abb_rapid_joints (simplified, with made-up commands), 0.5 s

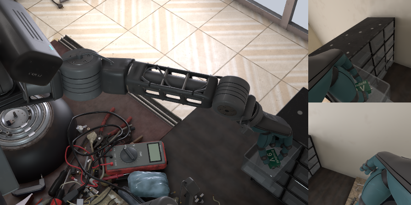R joints 4 107 19 144 -101 93 -43, 402 -336 365, 39 20 -90, 30 -95 -8, 96, tips 15 -12 123, 21 106 124, 4 106 125, -13 107 122. L joints 84 -7 -77 45 67 -56 43, 684 -172 250, -8 -31 -95, -96 28 -1, 11, tips 16 -28 124, 15 -64 125, 7 -44 63, -10 -43 55. Torso joints 332. Base. Camera 119 -553 1262, 31 53 -79, 86 -51 0
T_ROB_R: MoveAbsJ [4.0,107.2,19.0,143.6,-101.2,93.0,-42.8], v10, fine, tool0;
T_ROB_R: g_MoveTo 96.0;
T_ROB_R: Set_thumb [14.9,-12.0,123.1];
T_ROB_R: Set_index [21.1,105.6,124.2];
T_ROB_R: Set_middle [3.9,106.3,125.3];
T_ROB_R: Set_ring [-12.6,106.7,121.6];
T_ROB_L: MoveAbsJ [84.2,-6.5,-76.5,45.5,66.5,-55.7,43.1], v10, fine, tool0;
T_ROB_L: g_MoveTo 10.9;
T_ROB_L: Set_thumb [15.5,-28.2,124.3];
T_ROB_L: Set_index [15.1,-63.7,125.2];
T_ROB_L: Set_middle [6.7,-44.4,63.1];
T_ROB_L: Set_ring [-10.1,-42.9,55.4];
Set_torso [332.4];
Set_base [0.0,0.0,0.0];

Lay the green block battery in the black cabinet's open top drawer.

T_ROB_R: MoveAbsJ [4.0,107.3,19.0,143.6,-101.1,93.1,-42.9], v10, fine, tool0;
T_ROB_L: MoveAbsJ [85.1,-6.0,-85.3,45.2,72.3,-50.2,44.9], v80, fine, tool0;
T_ROB_L: g_MoveTo 0.0;
T_ROB_L: Set_thumb [16.0,-35.7,122.3];
T_ROB_L: Set_index [16.1,-56.2,123.2];
T_ROB_L: Set_middle [6.7,-44.5,63.1];
T_ROB_L: Set_ring [-10.0,-42.1,56.0];
Set_torso [331.4];
Set_base [-0.1,0.0,0.0];
